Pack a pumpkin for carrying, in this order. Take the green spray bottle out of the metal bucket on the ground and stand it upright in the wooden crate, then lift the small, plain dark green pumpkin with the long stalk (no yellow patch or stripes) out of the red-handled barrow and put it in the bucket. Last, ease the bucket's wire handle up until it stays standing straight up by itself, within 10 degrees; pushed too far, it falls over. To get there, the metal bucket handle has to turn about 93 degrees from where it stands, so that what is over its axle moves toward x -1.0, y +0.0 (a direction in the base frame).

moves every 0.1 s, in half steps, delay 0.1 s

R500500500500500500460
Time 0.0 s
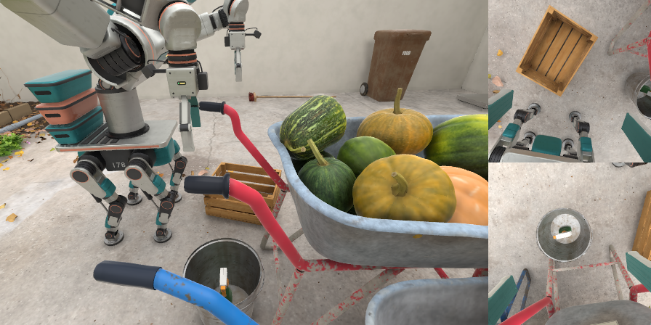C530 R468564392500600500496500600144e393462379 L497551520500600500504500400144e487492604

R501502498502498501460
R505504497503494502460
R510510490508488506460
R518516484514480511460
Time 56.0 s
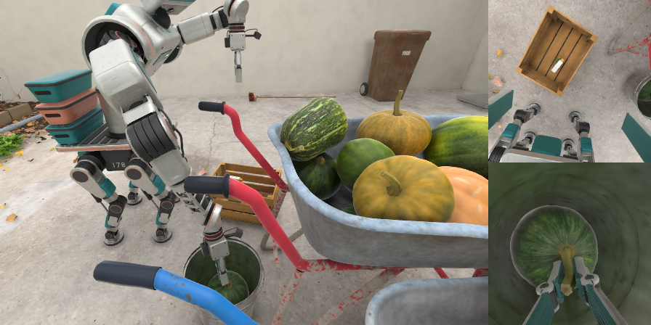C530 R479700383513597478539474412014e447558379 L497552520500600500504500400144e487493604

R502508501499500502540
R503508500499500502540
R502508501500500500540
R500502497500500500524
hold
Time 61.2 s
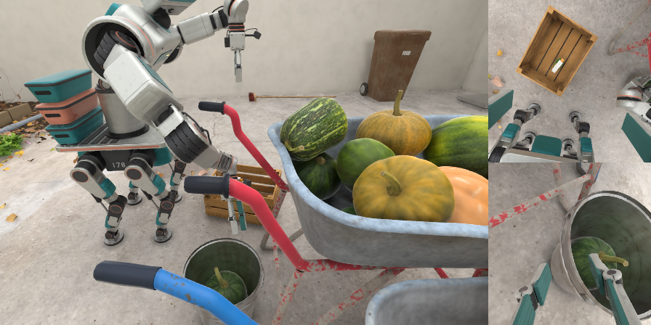C530 R495677421517578439453452426056e462571400 L497552520500600500504500400144e487492604

R508548461
R507538465
R506528474
R503522477
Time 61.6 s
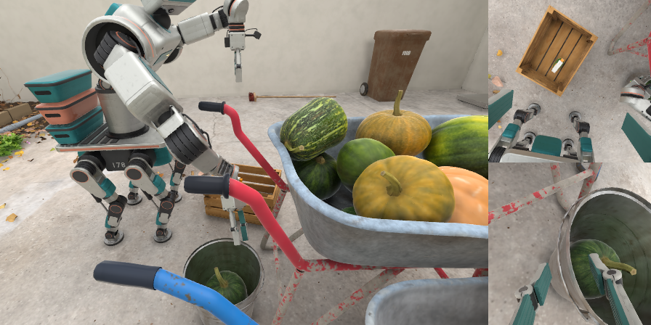C530 R496684414517577439454452426056e461573401 L497552520500600500504500400144e487492604

R501516480
R499508482
R497500488498500496500
R498494496497500495500
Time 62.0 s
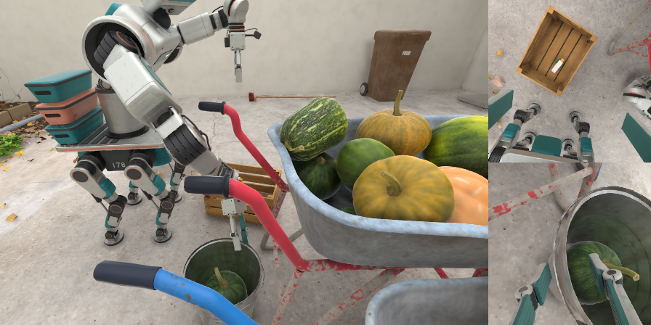C530 R496687411518577439453452426056e460573401 L497552520500600500504500400144e487492604

R499490502493500492500
R500488503493500489500
R499486502492500488500
R499486502492502488500
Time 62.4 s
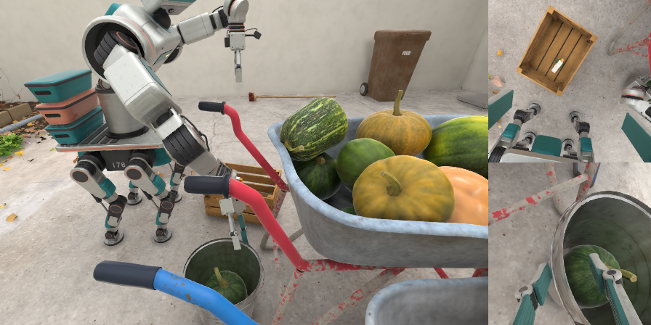C530 R496685411521574437451452427056e459574400 L497552520500600500504500400144e487492604

R499484502492502488500
R499484502492502488500
R496482502490502487500
R494484501490502487500
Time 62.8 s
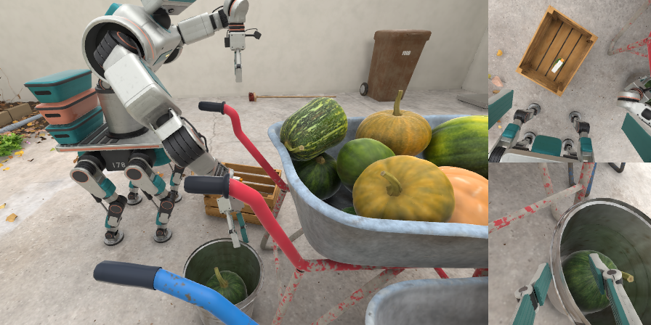C530 R496682411526570433447452430056e459575401 L497552520500600500504500400144e487492604

R492482501488504486500
R493482499490506484500
R493478499491510483500
R494476495493512479500e495510506
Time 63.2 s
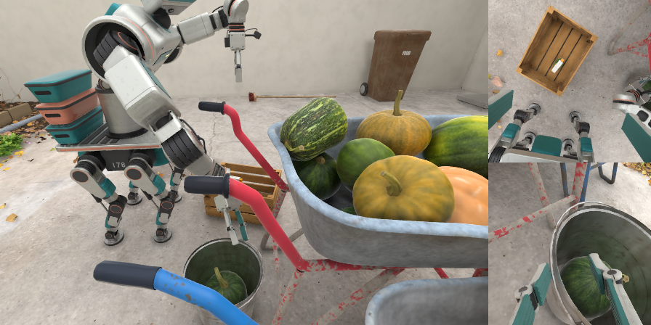C530 R495679412530563428441454434056e457577402 L497552520500600500504500400144e487492604

R495472493492518478500
R495466491491524475500
R493462489491530475500
R490458487493536477500
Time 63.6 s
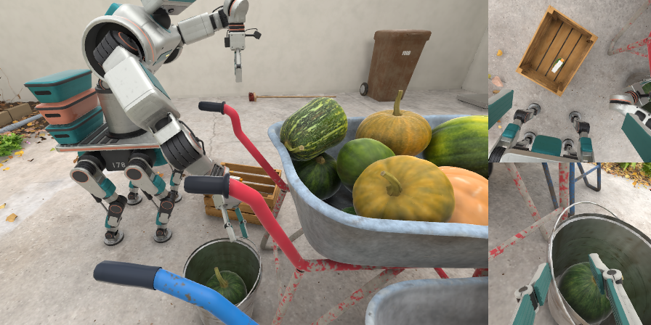C530 R494674411530556422428460443056e456579403 L497552520500600500504500400144e487492604

R487456482496540479500
R482458478499542482500
R474460474505544484500
R470460471510544485500e488484467
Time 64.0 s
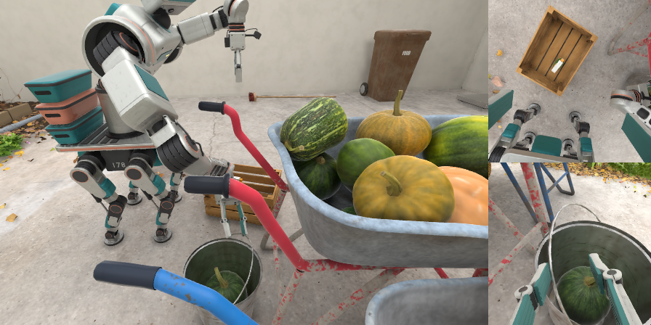C530 R491667408518552416413469463056e453581403 L497552520500600500504500400144e487492604

R462464470515542484500e485474455
R457464471516538482500e481466444
R451470474519532482500
R452476477519526482500
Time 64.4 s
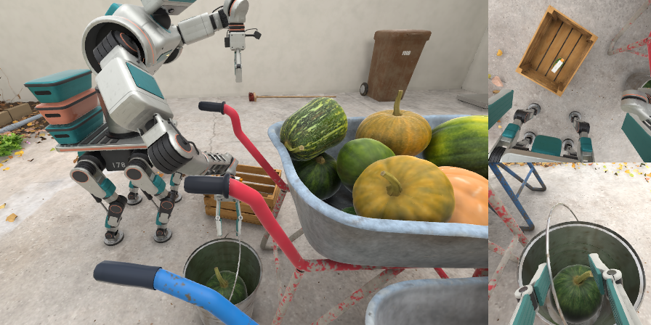C530 R485660403503558419403481483056e450577395 L497552520500600500504500400144e487492604

R457484481518518481500
R463488486514512483500
R466494491510508485500
R474498494507506485500
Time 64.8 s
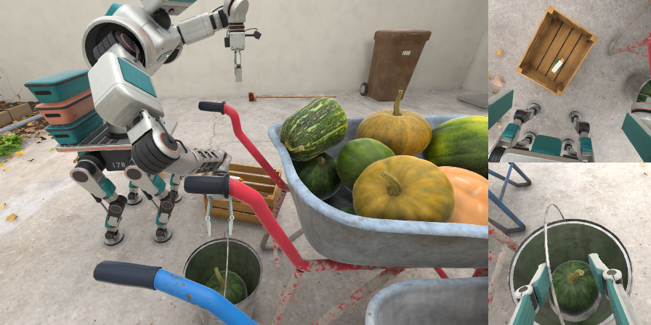C530 R477657400502566425401493492056e444571385 L497552520500600500504500400144e487493604

R480500497506504487500
R484502498503502487500
R486502499503500490500
R488502498502500491500
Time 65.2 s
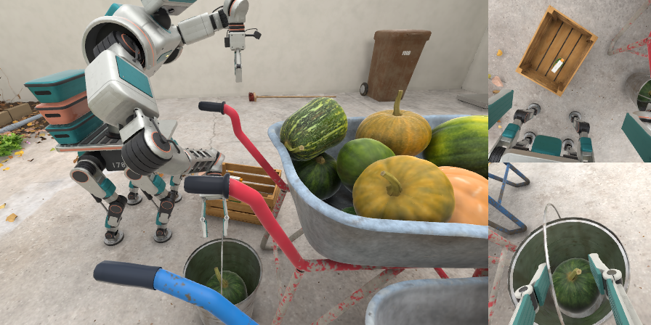C530 R474657399505568427400502494056e441569382 L497552520500600500504500400144e487493604

R493502499501500493500
hold
hold
R500500500
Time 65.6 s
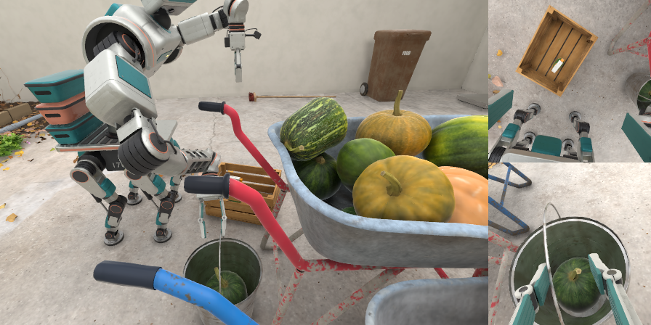C530 R472658399508568427400505494056e439568381 L497552520500600500504500400144e487493604

hold
R502498501
R508494506
R516484515
R521466537
R519446556
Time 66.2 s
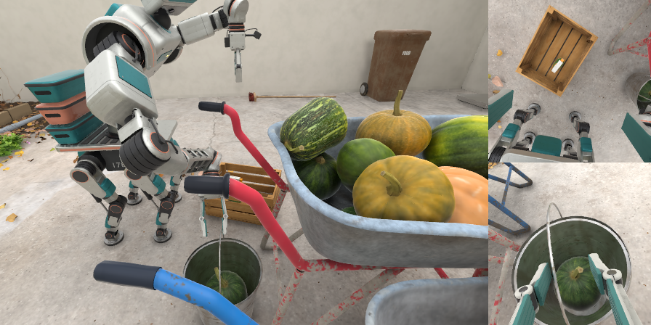C530 R474656400508568427400506494056e440569381 L497552520500600500504500400144e487493604

R511432573e537502524
R504430575e563484527
R500442561e577470525
R499460543e574464523
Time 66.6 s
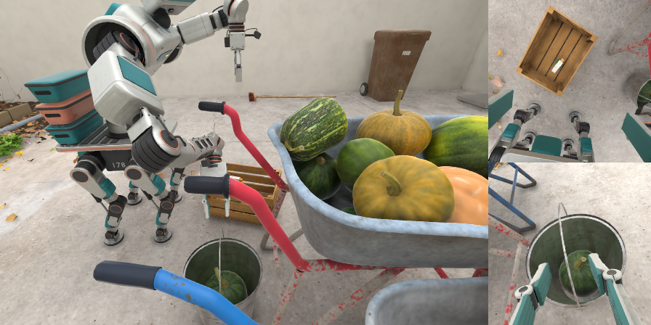C530 R476645412509569428400506494056e445569384 L497552520500600500504500400144e487492604

R497480520499500502500e548474513
R498490509
hold
hold
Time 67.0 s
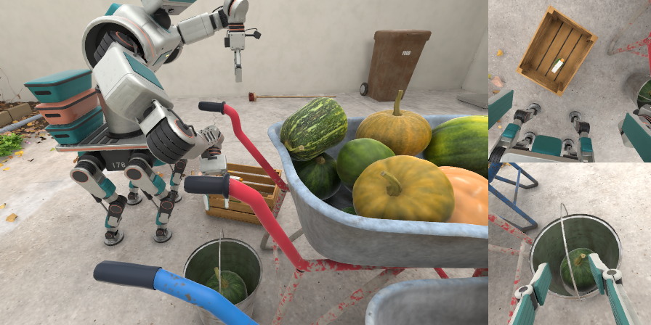C530 R475641416509568428400506493056e455564387 L497552520500600500504500400144e487492604

hold
hold
hold
hold
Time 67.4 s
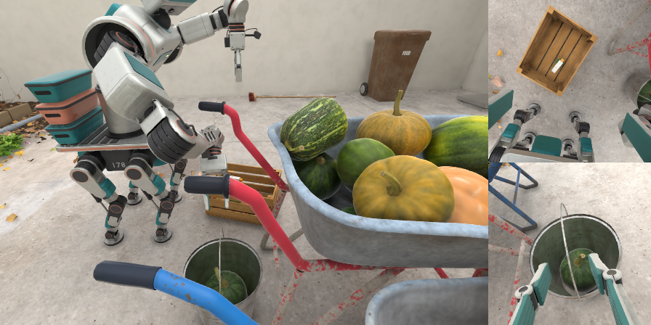C530 R475641416508568428400505493056e455564387 L497552520500600500504500400144e487492604

hold
hold
hold
hold
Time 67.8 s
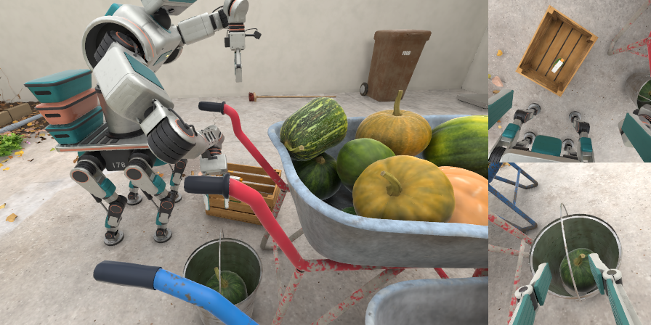C530 R475641416508568428400505493056e455564387 L497552520500600500504500400144e487492604

done
